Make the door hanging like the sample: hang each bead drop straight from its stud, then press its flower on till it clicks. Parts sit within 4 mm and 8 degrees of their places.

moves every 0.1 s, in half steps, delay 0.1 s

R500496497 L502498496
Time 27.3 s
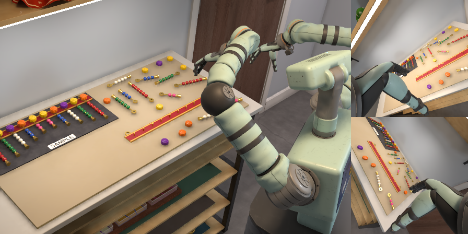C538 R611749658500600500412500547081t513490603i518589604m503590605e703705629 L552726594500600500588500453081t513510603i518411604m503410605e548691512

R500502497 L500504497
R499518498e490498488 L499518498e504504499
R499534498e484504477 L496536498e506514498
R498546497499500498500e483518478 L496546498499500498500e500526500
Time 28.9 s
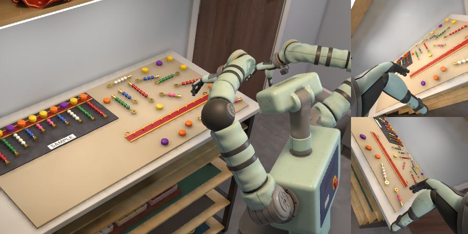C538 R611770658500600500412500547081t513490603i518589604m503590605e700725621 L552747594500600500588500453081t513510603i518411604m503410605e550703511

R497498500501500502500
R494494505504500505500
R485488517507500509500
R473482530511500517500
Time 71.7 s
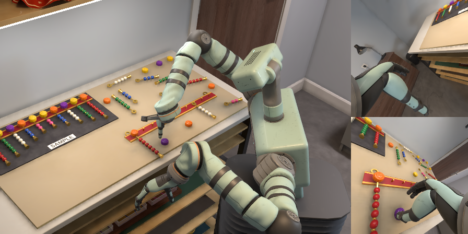C538 R516795600500600500501500600048t513509605i518569605m503569605e543718636 L511765485500600500596500527081t513510603i518411604m503410605e592739447

R520510497
R508502501
hold
hold
R500518500t500504500i500497500m500497500
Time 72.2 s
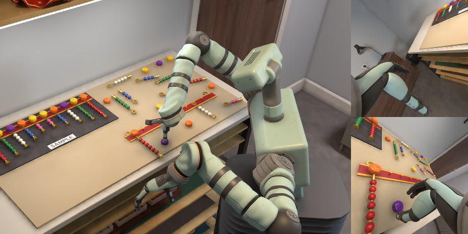C538 R519796600500600500502500600048t513509605i518569605m503569605e543719636 L511765485500600500596500527081t513510603i518411604m503410605e592739447

R499538498t500506500i500495500m500495500
R500538500i500495500m500495500
R501526502t500505500i500495500m500495500
R502512503t500505500i500495500m500495500
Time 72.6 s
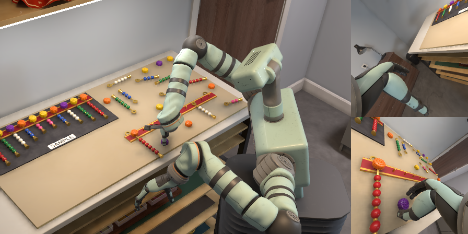C538 R518803599501600500502500600039t513514605i518565605m503565605e540723635 L511765485500600500596500527081t513510603i518411604m503410605e592739447

Ri500496500m500495500
Rt500505500i500496500m500495500
Rt500505500i500496500m500495500
Rt500505500i500496500m500495500
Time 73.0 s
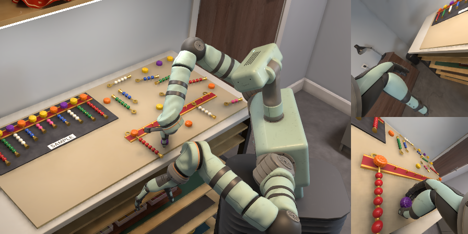C538 R519805599501600500502500600027t513519605i518559605m503559605e539724635 L511765485500600500596500527081t513510603i518411604m503410605e592739447

Rt500501500i500496501
Rt500503499i499500500m500499499
Rt500507498i500498499m501498499
R503498500t501512497i500496498m501497498
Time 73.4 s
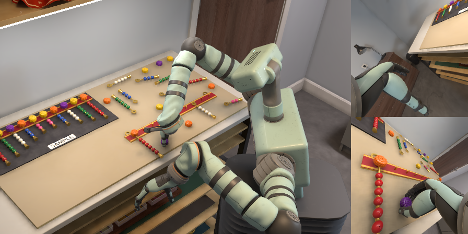C538 R518805599501600500502500600025t513520605i518557606m503556606e539724635 L511765485500600500596500527081t513510603i518411604m503410605e592739447

Rt501512497i500494498m500496498
Rm500495498
Rm500495499
R502484503
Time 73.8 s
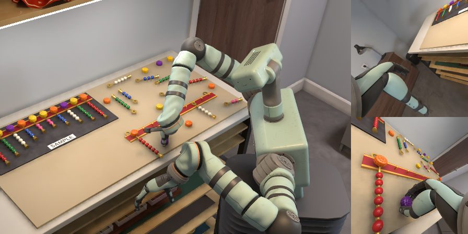C538 R519805599501600500502500600022t513522604i518557605m503557605e539724635 L511765485500600500596500527081t513510603i518411604m503410605e592739447

R502460506500502500500
R512448524500512500500
R526450551500528500500
R537462575500542500500
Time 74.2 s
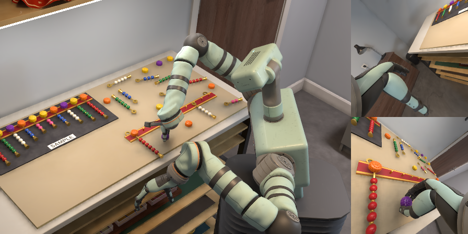C538 R520797603500600500509500600022t513522604i518557605m503557605e543718641 L511765485500600500596500527081t513510603i518411604m503410605e592739447

R544478593500552500500
R546488602500558500500
R548492602502558499500
R548496602502558499500
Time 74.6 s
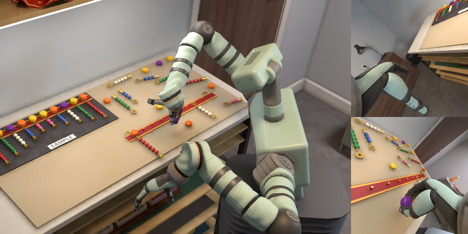C538 R529792623499600499547501588022t513522604i518557605m503557605e550718663 L511765486500600500596500527081t513510603i518411604m503410605e592739447

R548498602502558499500
R548502602502558499500
R548504602502558499500
R548506598502556499500
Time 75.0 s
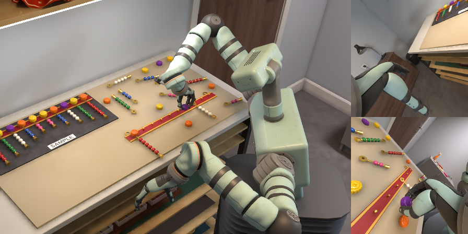C538 R538792642499600499577501564022t513522604i518557605m503557605e560721680 L511765485500600500596500527081t513510603i518411604m503410605e592739447

R542508587502548499500
R534510568502538499500t499510498
R525514547503528498500
R514512527503516498500
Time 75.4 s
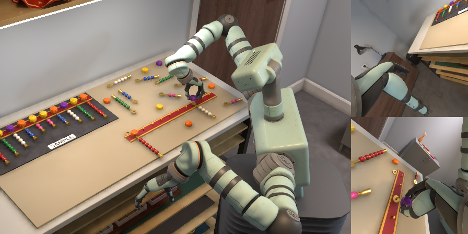C538 R548795662499600499595501530022t513522604i518557605m503557605e579730698 L511765486500600500596500527081t513510603i518411604m503410605e592739447

R506504511502506499500
hold
R503498500
hold
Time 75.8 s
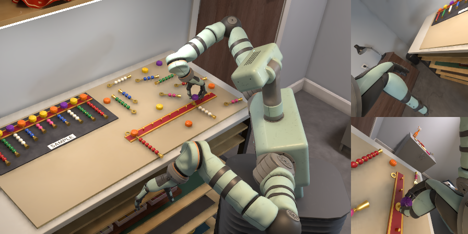C538 R549797664501600500597499525022t512522605i518557605m503557606e580731699 L511765486500600500596500527081t513510603i518411604m503410605e592739447

hold
hold
R499496498
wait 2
R503498500
